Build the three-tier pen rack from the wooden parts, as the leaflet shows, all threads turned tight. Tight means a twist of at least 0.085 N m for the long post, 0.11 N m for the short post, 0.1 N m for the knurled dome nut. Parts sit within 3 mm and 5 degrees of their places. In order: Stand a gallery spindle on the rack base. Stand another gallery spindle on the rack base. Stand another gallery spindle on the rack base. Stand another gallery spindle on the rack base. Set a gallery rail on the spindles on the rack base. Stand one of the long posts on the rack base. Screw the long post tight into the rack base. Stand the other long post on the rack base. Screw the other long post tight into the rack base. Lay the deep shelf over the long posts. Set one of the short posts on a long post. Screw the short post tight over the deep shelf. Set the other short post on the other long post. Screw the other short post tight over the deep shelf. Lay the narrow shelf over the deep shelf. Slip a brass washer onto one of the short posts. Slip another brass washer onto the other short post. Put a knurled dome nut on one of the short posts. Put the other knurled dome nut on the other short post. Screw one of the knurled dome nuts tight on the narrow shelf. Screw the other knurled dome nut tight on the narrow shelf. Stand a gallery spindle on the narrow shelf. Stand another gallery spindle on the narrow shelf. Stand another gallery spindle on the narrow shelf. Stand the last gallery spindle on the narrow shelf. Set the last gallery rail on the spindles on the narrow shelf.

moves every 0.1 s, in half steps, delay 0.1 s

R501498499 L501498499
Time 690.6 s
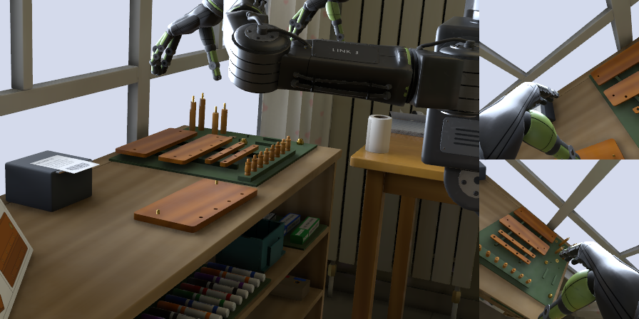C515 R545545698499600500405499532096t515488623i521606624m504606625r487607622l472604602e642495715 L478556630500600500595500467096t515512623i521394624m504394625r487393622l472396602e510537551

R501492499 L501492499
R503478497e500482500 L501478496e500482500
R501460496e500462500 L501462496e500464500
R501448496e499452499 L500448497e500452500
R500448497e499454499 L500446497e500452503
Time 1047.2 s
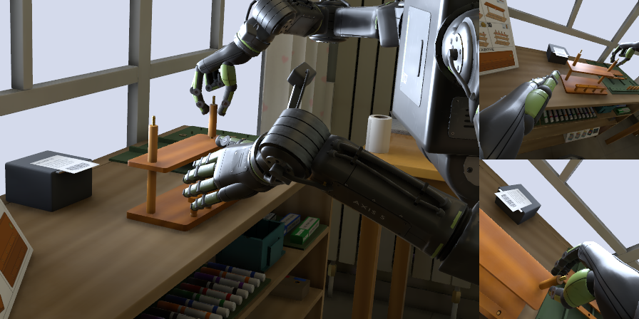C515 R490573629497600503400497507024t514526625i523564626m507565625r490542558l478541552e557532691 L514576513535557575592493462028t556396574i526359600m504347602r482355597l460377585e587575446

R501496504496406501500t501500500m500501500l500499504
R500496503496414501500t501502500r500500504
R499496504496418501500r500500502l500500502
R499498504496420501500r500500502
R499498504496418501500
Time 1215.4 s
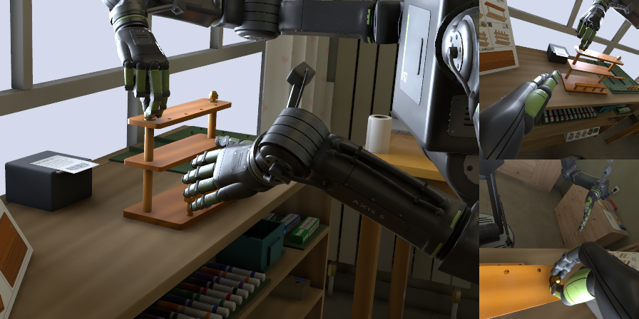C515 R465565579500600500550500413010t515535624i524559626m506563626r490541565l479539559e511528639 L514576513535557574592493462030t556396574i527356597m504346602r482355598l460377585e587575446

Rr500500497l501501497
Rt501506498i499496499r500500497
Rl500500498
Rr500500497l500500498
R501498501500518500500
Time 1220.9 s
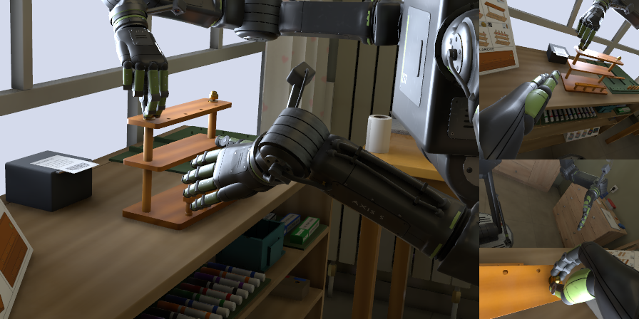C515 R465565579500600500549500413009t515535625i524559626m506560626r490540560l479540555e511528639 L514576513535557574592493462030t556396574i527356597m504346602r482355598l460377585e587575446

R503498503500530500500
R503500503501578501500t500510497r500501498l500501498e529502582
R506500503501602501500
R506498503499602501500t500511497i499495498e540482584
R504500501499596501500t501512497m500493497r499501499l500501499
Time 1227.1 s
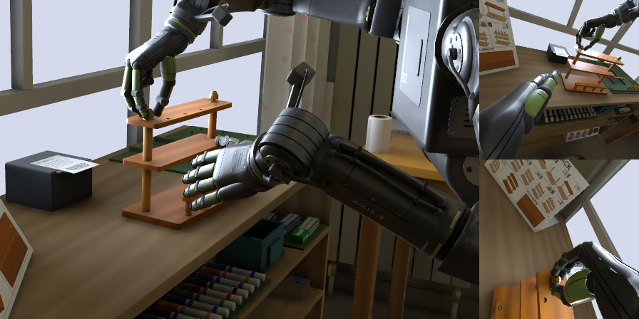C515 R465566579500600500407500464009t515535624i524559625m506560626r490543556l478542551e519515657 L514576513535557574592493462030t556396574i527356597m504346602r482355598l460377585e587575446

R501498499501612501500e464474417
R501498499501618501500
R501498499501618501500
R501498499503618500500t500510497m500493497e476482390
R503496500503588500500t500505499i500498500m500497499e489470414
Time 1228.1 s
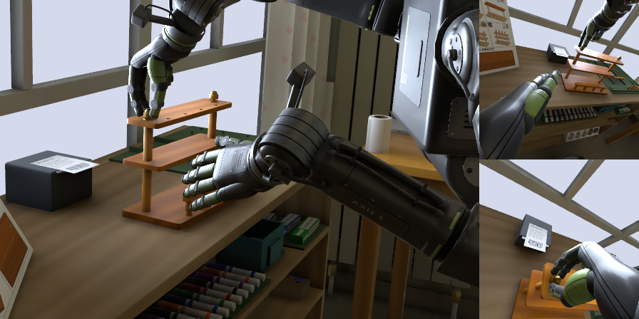C515 R465566578500600500417500556016t516531624i524562625m506563626r490543556l478542551e513507639 L514576513535557574592493462030t556396574i527356597m504346602r482355598l460377585e586575446

R501500504500384500500i500504500m500504499r500497505l500498504e535508596
R501500504500388500500t500499500m500500499r500499506l501498506
R501498504499396499500m500499500r500500504e533512569
R501498504499408499500r500500504l500500503
R499496504497416500500l500500502
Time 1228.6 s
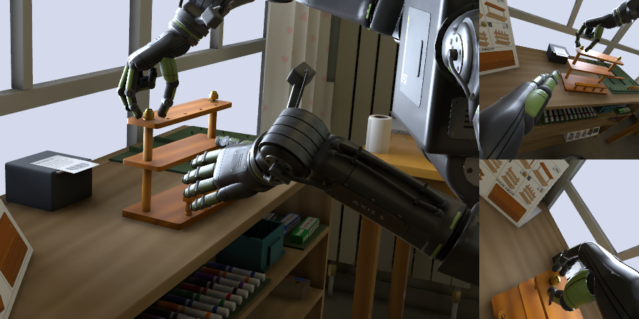C515 R465566579500600501408501460026t515526624i524567626m506568625r490541563l479539558e521510659 L514576513535557574592493462030t556396574i527356597m504346602r482355598l460377585e586575446

R500498503497418500500r500500502
R500498503499420499500r500500501
R500498503499420499500r500500501e486556489
R499498501500412500500e476584473
R500500503500404500500e470586448
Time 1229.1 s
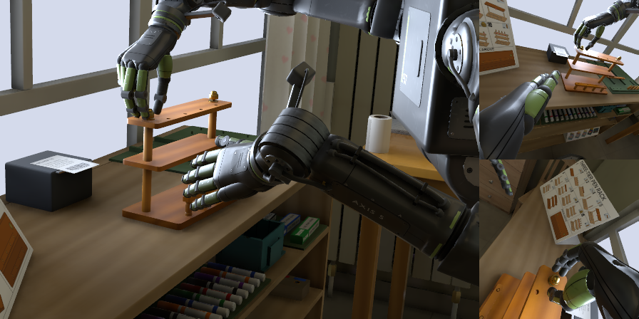C515 R464565579500600501461501408026t515526624i524567626m506568625r490540566l478539559e519524659 L514576513535557574592493462030t556396574i527356597m504346602r482355598l460377585e586576446

R501500504499398499500
R501500501499390499500
R503500500500406500500t500504500i500494500m500495500
R504494499500448500500
Rt500504500i500494500m500495500
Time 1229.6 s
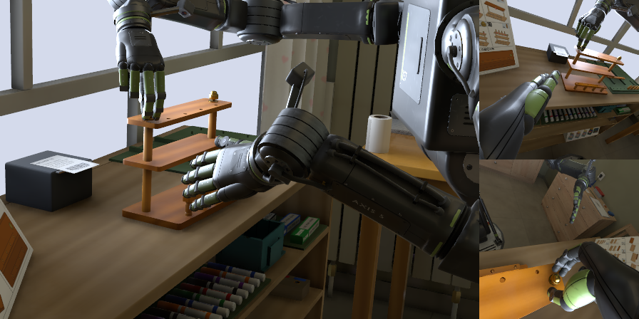C515 R464566579500600499545499411022t515528624i524565626m506565625r490540566l478539559e511530639 L513576513535557574592493462030t556396574i527356597m504346602r482355598l460377585e587574446

R501498504t500504500i500494500m500495500
Ri500494500m500495500
Rt500503500m500499500
Rt500504500i499500499
Rt500501500i499497499m500498499
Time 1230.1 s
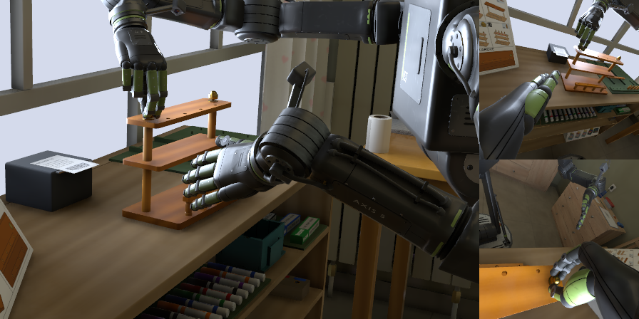C515 R464566579500600500547500412012t515532624i525558626m506561626r490540566l478539559e511529639 L514576513535557574592493462030t556396574i527356597m504346602r482355598l460377585e587574446

Rt500505498i499494498m500495498r500500499l501500499
Rt500506498i499492498m500493498r500500497l501500497
Rt500507498
Rt500508498m500495498r500500497
Rr500500497l501500498
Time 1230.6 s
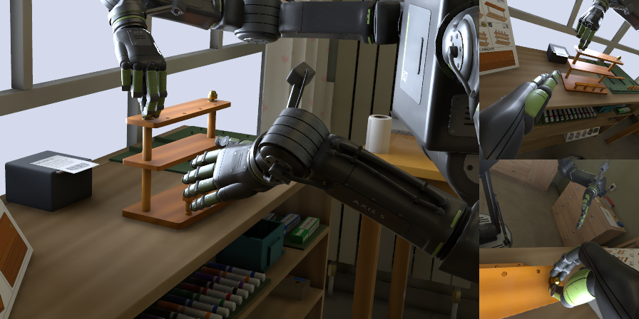C515 R464566579500600500547500412010t515533624i524557626m506559625r490540562l479539556e511529639 L514576513535557574592493462030t556396574i527356597m504346602r482355598l460377585e587574446

Rt500509497l501501498
Ri498494498r500500497l500501498
R501498504499522501500t500510497m500495498r500500497l500500498
R503500503501566501500l500500498
R504500504501598501500t501510497m499494498r500501497l500501498
R504498504499604501500l500501498e539498586
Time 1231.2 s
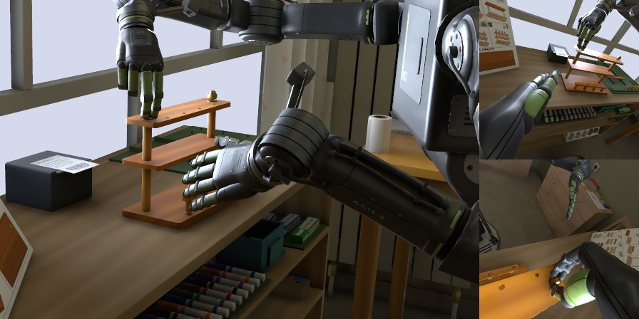C515 R464566579500600501508501400009t514534624i524556625m507560626r490540558l479540553e515531650 L514576513535557574592493462030t556396574i527356597m504346602r482355598l460377585e587574446

R503500503499600501500m499493497
R504500501499594501500t504509498r500501499l500501499
R506498500499592501500
R504498501499592501500
R504500501500592500500r499501499
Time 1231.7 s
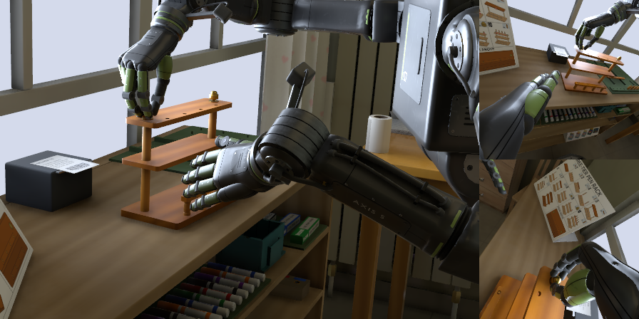C515 R464566579500600500429500430009t514535624i524557626m506560625r490542557l478542551e521527661 L514576513535557574592493462030t556396574i527356597m504346602r482355598l460377585e587574446

R504498501500594500500
R504498499501602501500
R504498499501612501500
R503498500501616501500
R501498499501618501500e461494400
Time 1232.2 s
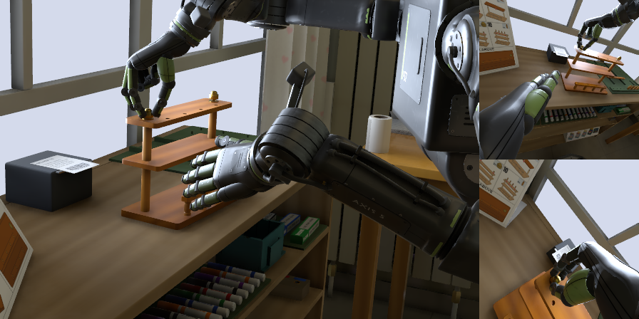C515 R465566579500600499402501518009t515535624i524557626m506559625r490542556l478542551e514524648 L514576513535557574592493462030t556396574i527356597m504346602r482355598l460377585e587574446

R501498499501618501500e468460393
R503498500501612501500t502507498i499494498m500495498r500501500e479430396
R503496500501574501500t501503499i500498499m500498499e491442427
R503494500503524500500t500499500i500501500m500501500r500499500e501462473
R503496503500462500500t500497500i500504500m500503500r500499500e510466527
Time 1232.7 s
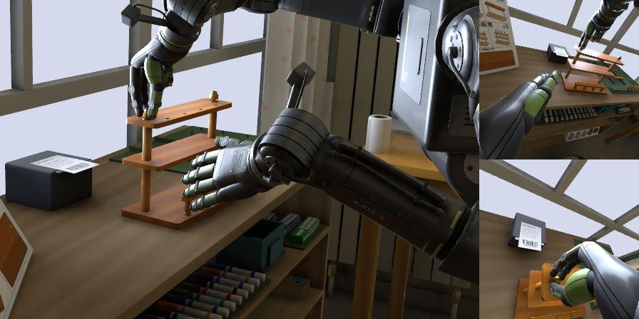C515 R464566578500600500437500578011t515534624i525558626m506561626r490542556l478542551e509512629 L514576513535557574592493462030t556396574i527356597m504346602r482355598l460377585e587574446

R501498504500414500500t500495500i500505500m500504500
R503498506500392500500t500491500i500511499m500507499r500499502l500500502
R503498506499386499500i499508500m500505500r500499506l501498505
R501498504499386499500t501497500i499505500m501503500r500499505l500499503
R501498504500388500500i499500500l501498505
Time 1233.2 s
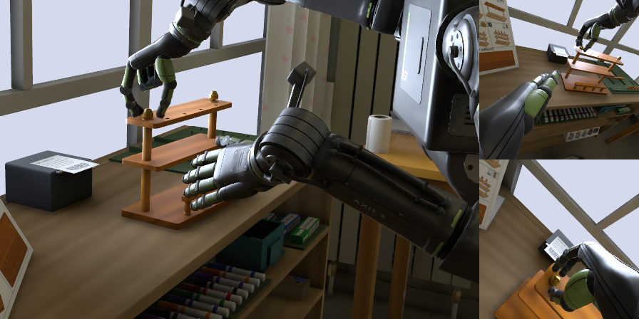C515 R464566579501600500400501500028t515525624i524568625m506568625r490540561l478540555e516512652 L514576513535557574592493462030t556396574i527356597m504346602r482355598l460377585e587574446

R500498503500398500500i500499500r500500502l500499504
R500498503497408500500r500500502
R500498503497414500500r500500502
R500498503497416500500r500500502l501500501
R500498503497418500500r500500502
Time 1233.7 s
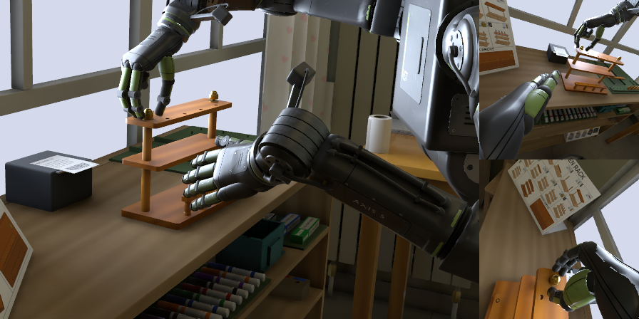C515 R464566579500600501434501425026t515526624i524567625m507568625r490540564l478539559e521519662 L514576513535557574592493462030t556396574i527356597m504346602r482355598l460377585e587574446

R500498503500416500500r500500502e484548482
R500498503500408500500e476564459
R501498501499400499500r500500501
R500498503500392500500
R500496500499396501500t500504500i500495500m500495500
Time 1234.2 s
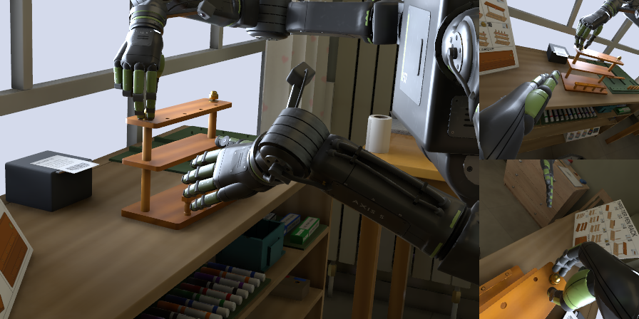C515 R464566580500600500515500401026t515526624i524567625m507568625r490540566l479539559e514530649 L514576513535557574592493462030t556396574i527356597m504346602r482355598l460377585e587575446

R503498500500432500500
Ri500495500m500495500
R503496506501496501500t500503501i500495500m500495500
Rt500503501i500495500m500495500
R501498501t500504500i500498500m500499500
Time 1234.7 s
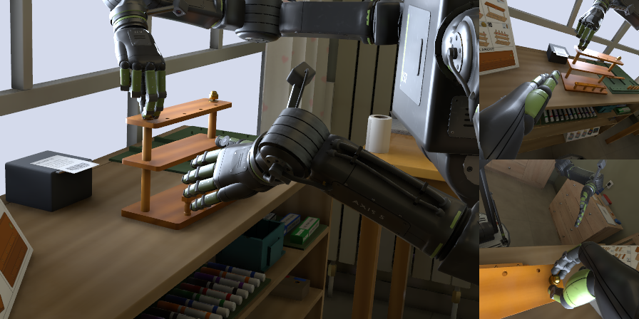C515 R464566580500600499544500410015t516531625i524561626m507562626r490540566l479539559e511529641 L514576513535557574592493462030t556396574i527356597m504346602r482355598l460377585e587575446

Rt499506499i500500499
Rt499506499
Rt500502499i499497499m500497499
Rt501504498i499494499m499495498r500500499
Rt501506498i499493499m499493498r500500497l500500497
Rt501507498
Ri499496499m500496498r500500497
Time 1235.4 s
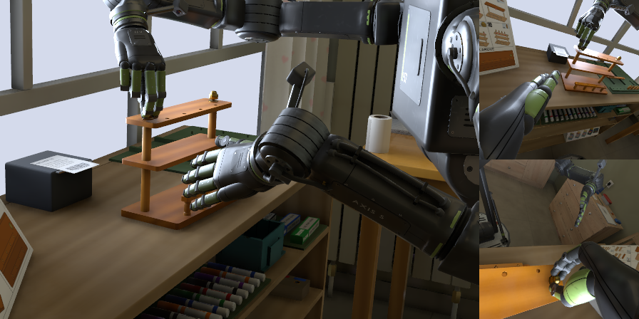C515 R464566580500600500544500410010t515534624i524559625m506559625r490540564l479539558e511529640 L514576513535557574592493462030t556396574i527356597m504346602r482355598l460377585e587575446

Rt501508498r500500497l501500498
Rl501501498
Rr500500497l501501498
Rr500500497l500500498
R501498504500508500500
R503498503500546500500r500501498l500500498
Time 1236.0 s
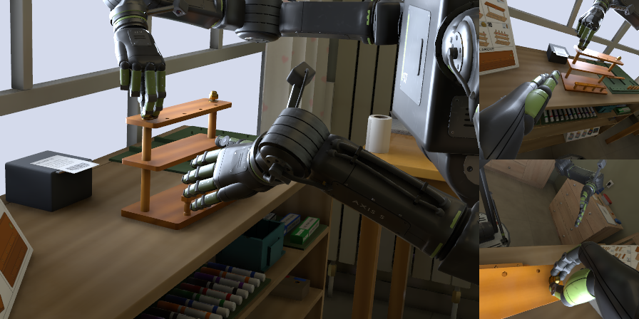C515 R464566580500600500538500408010t515535624i524559626m506560625r490540559l479540553e511529641 L514576513535557574592493462030t556396574i527356597m504346602r482355598l460377585e587575446

R504500504501586501500
R506498506500602500500
R506500503499600501500t501508497i499494498m500495498r499501499l500501499e536484572
R506500503499594501500t501509497m500494498
R507500501499590501500i499493498m500493498r500501499
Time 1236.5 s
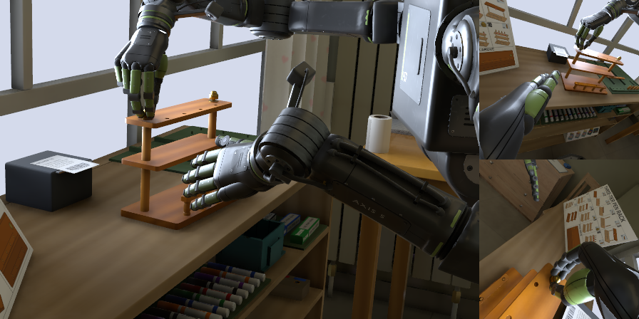C515 R464566580500600500460500408009t515536624i524559626m506561625r490541557l478541552e520528660 L514576513535557574592493462030t556396574i527356597m504346602r482355598l460377585e587574446

R506500500500588500500r500501499l500501499e510486515 Le500502500
R506500500500588500500
R506500500501590501500t502509498r500501499
R506500500503596500500
R504500499503606500500
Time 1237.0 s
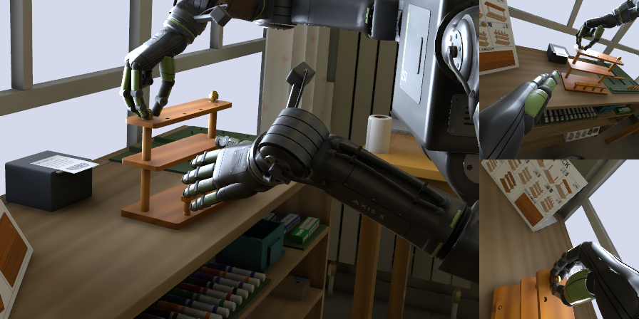C515 R465566579500600500405500468009t515536624i524559626m506561626r490543556l478542551e519524658 L514576513535557574592493462030t556396574i527356597m504346602r482355598l460377585e587574446

R504500499501612501500
R501498499501614501500e460488404
R503500497503614500500e464474394
R503500497503614500500e474444390
R501496499503588500500t501505499i499497499m500497499e485442410
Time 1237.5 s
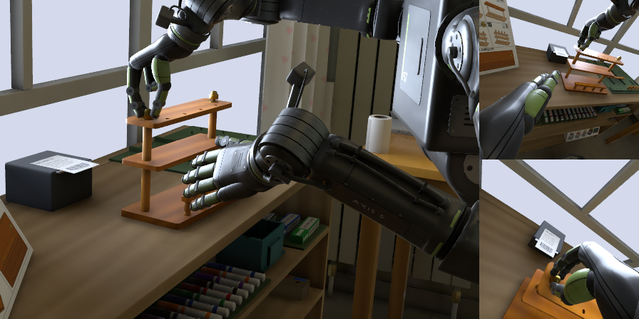C515 R464566578499600499430500571009t515535624i524558626m506560626r490543556l478542551e510517635 L514576513535557574592493462030t556396574i527356597m504346602r482355598l460377585e587574446

R503496500503544500500t501500500i500501500m500499500e497462455
R504498501501488499500t500498500i500502500m500502500e506468503
R503498503501436499500t500496500i500504500m500504500
R501498504500404497500t500491500i500509500m500508499r500499502l500499501
R500500506499392499500t500493500m500507499r500497503l501497503
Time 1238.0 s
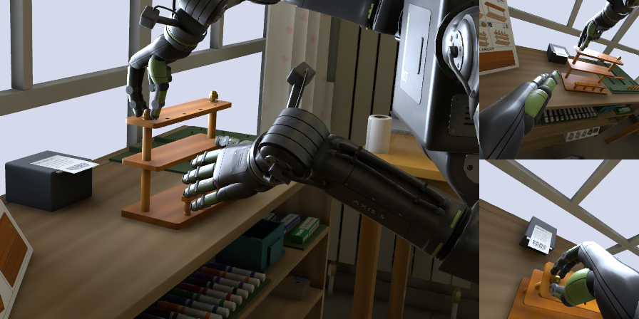C515 R465566578501600500407501538022t514529624i525565626m506567626r490542557l478541551e512510639 L514576513535557574592493462030t556396574i527356597m504346602r482355598l460377585e587574446

R500498506500390500500i499504500m500504499r500498506l500499504
R501498507500390500500m500500499r500499504l500499503
R500498506499396499500m500498500r500500503l500501504e535520573
R500498506497406500500r500500502l501499505
R499498504497414500500r500500502
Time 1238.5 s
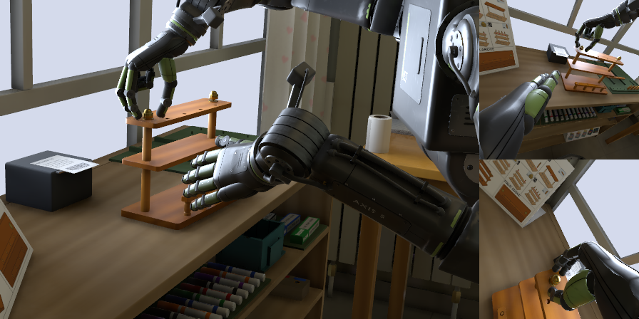C515 R464566579500600501411500454026t514526624i524567626m506568625r490540562l478540557e520515659 L514576513535557574592493462030t556396574i527356597m504346602r482355598l460377585e587575446

R499498504499418499500r500500502
R499498504499418499500r500500502
R499498504497418500500r500500502
R500498503499412501500r500500502e480560469 Le500500500
R501498501500406500500e471570447
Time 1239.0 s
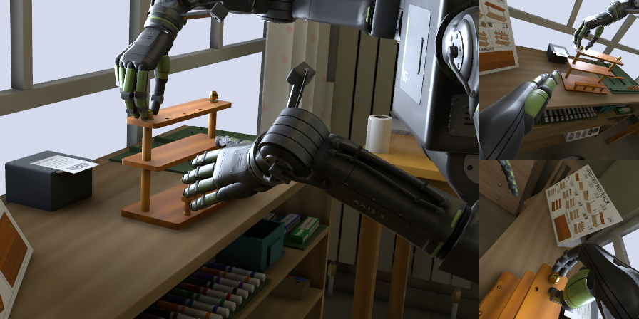C515 R464566580500600500468500405026t514526624i523567626m506567625r490540565l479539559e519525659 L514576513535557574592493462030t556396574i527356597m504346602r482355598l460377585e587574446

R501500501501400499500
R501500501500398500500t501505500i500494500m500495500
R503498500497430500500
R503496500500472500500t500505500i500493500m500495500
Rt500504500i500493499m500495500
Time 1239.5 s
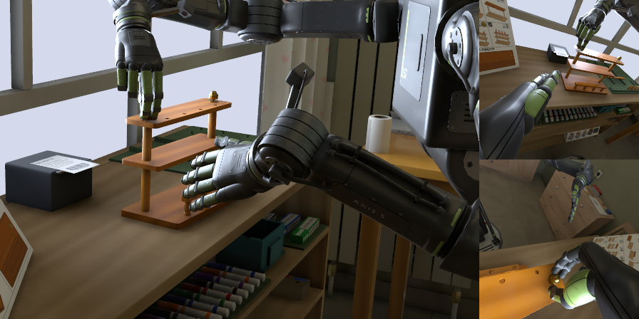C515 R464566579500600499534499406016t515531624i524562626m506563625r490540566l479539559e512530643 L513576513535557574592493462030t556396574i527356597m504346602r482355598l460377585e587574447

R503498506501500501500t500504500i500493499m500495500
Rt500504500i500499499m500499500
Rt500501500i500498500m500499500
Rt500504499i499496499m500497499r500500499
Rt501508497i499493498m500494497r500500497l500500498
Rt501511496i498492497m500492496
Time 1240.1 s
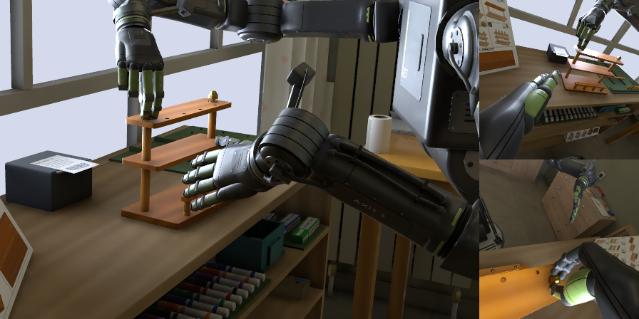C515 R464566580500600500535500406011t515534624i524559626m506561626r490540565l479539559e512530643 L514576513535557574592493462030t556396574i527356597m504346602r482355598l460377585e587574447

Rr500500497l501500497
Rm499494498r500500497
Rl501501497
Rr500500497
Rr500500497l500500498
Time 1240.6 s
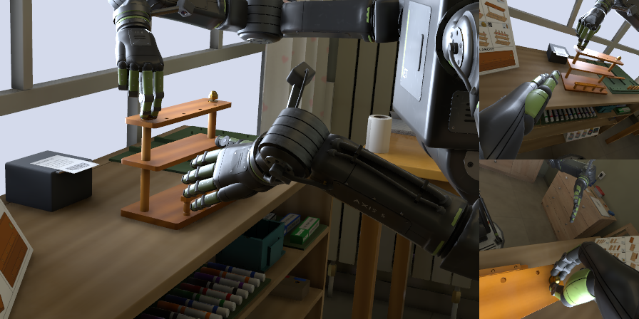C515 R464566580500600500534500406009t515535624i524559626m506560625r491540561l479540555e512530643 L514576513535557574592493462030t556396574i527356597m504346602r482355598l460377585e587574447

R501498504500504500500l500500498
R501498504500540500500r500501497l500500498
R504500504501580501500
R507500504501596501500
R506500503499598501500t502508498r499501499l500501499e533488563
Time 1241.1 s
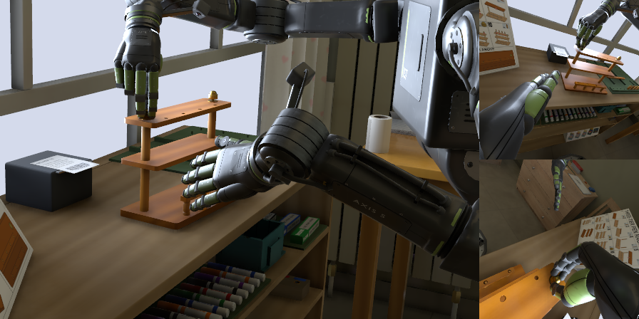C515 R464566580500600501488501401009t513536623i524558625m506560626r491541557l479540552e517531655 L514576513535557574592493462030t556396574i527356597m504346602r482355598l460377585e587574447

R506500503499596501500
R507500501499592501500
R507500499500590500500t503508498m500493497r500502499l500501499
R507500499500590500500
R507500499500592500500
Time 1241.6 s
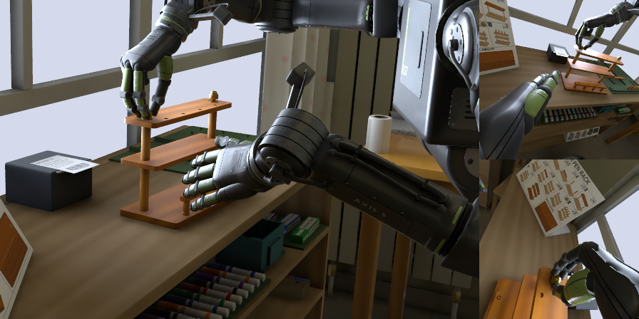C515 R464566580500600500418500443009t513536624i524558625m506560626r490543556l478542551e521526661 L513576513535557574592493462030t556396574i527356597m504346602r482355598l460377585e588573447

R506500500500598500500
R504498499501604501500
R504498499501606501500
R504498499501606501500e462494410
R503498497501606501500e468470404 Le494504497
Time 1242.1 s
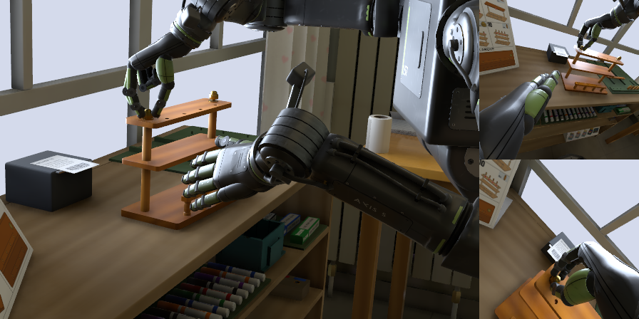C515 R465566579500600499405500532009t514535624i524558625m506560625r490543556l478542551e512524645 L513576513535557574592493462030t556396574i527356597m504346602r482355598l460377585e587573447

R503498497503600500500t502506498i499495498m500495498e477442407
R504496499503564500500t501502499i500498499m500498499e488450438
R503496500501516501500t500499500i500501500m500501500e498464479
R503498503500456500500t500497500i500504500m500503500e510470532
R501498504499410499500t500495500i500505500m500505500
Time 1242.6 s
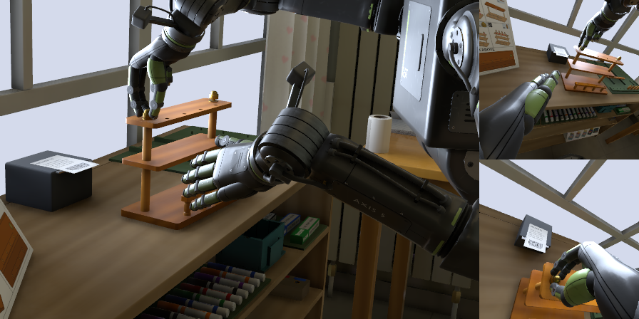C515 R464566578500600500421499562012t514534624i524560625m505562626r490543556l478542551e510513636 L513576513535557574592493462030t556396574i527356597m504346602r482355598l460377585e587573447

R501498507499390499500t501491501i500509500m500507500r500498504l500498504
R500498506499386499500t501494500i500506500r500499504l500499503
R499500504500390500500m501502500r500498507l501498506
R500498503500396500500t500499500l500500503
R501498504499404499500r500500504l500500503
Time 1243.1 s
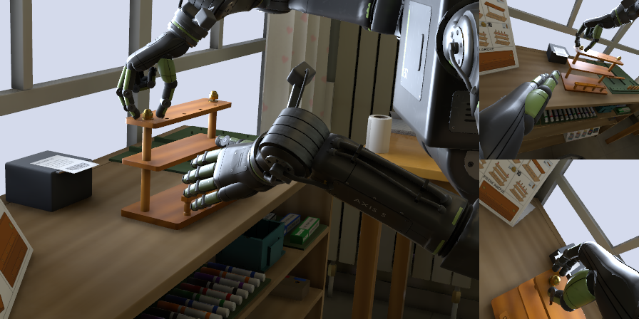C515 R464566579500600501406501467026t515526624i524568625m506568626r490541562l479540556e519517658 L514576513535557574592493462030t556396574i527356597m504346602r482355598l460377585e587574447

R500498506497412500500r500500502l500500502
R499498504497416500500r500500502
R499498504499418499500
R500498503499418499500r500500502l501500501
R500498500499414499500e480550463
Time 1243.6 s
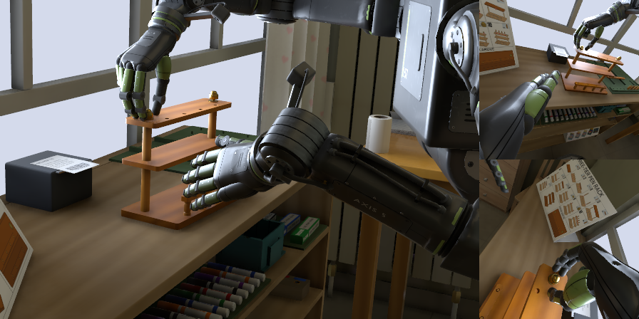C515 R464566580500600501457501410027t515526624i524568625m507568626r490541565l478540559e520523660 L514576513535557574592493462030t556396574i527356597m504346602r482355598l460377585e587574447

R500496500500404500500e468562438 Le499502501
R500500503499402499500t500505500i500495500m500494500l500499501
R503502503499434499500r500499500
R504494501499474501500t500505500i500495500m500495500
Rt500504500i500495500m500494500
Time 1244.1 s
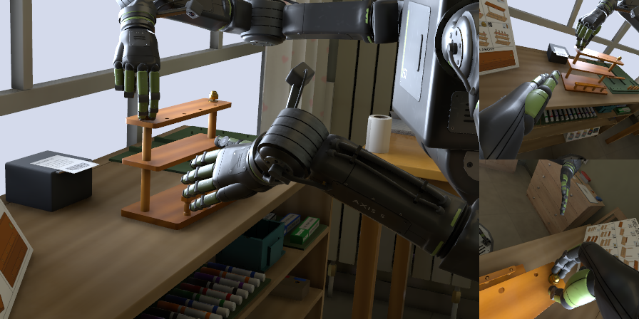C515 R463566580500600500519500402017t515531624i524563625m506562626r490540566l479539560e514531648 L513576513535557574592493462030t556396574i527356597m504346602r482355598l460377585e587574447

R503498503t500504500i500495500m500494500
Rt500504500i500495500m500499499
Rt500504500i499500500
Rt500503499i499498499m500496498
Rt501506497i499496498m500493498r500501498l500501498
Rt501507497i499494498r500500497l501500497
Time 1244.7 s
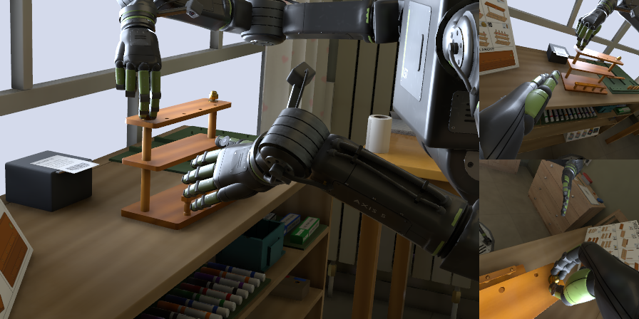C515 R463566580500600500519500402010t515534624i524560625m507559626r490540565l479539559e514531647 L514576513535557574592493462030t556396574i527356597m504346602r482355598l460377585e587574447

Rm499493498
Rt500508498i499494499r500500497l501501497
Rt500509498r500500497l501500497
Rt500508498
Rt500509498i499494498r500500497l500500498
R501500504500508500500t500510497l500500498 L499500504499502501500
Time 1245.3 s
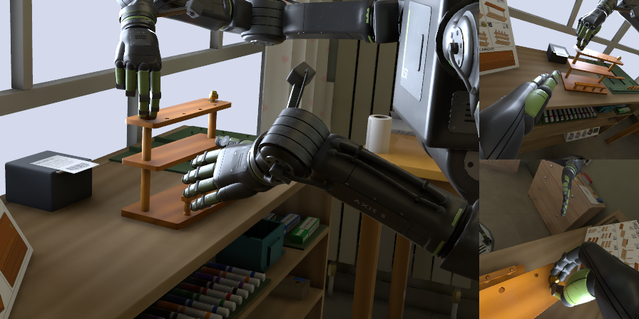C515 R464566580500600500519500402009t515535624i524560626m506558626r491540561l479539554e514531647 L514576513535557574592493462030t556396574i527356597m504346602r482355598l460377585e587574447

R503500506501544501500r500500497l500500498 L483508514493514507500
R504500504501580501500r499501498l500501498 L463518526483530514500
R504500504500594500500i498494498 L444528537476544524500e383512531
R504500504500594500500 L431536547473554530500e368518555
R506500503500590500500t503509497m500493497r500501499l500501499 L427540552475560534500
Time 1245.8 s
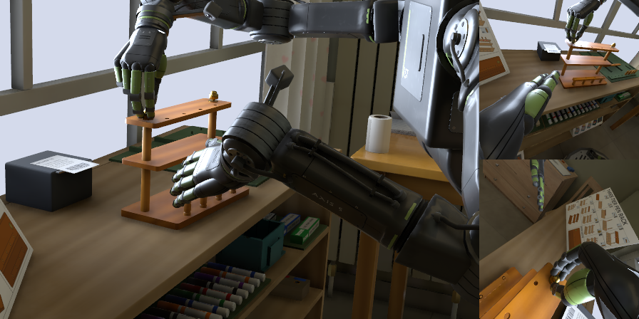C515 R464566580500600501463501407008t513535624i524559626m506559626r490541558l479540552e520530660 L505582518543571556580498441030t556396574i527356597m504346602r482355598l460377585e564576453

R506502503500588503500 L428540550478560540500
R507500501500590503500 L428542550482560544500
R507500501501596501500m500494498r500501499l500501499 L427544552486564548500
R506500500500600500500 L426548553493568552500
R507500499500602500500 L428554559501570554500
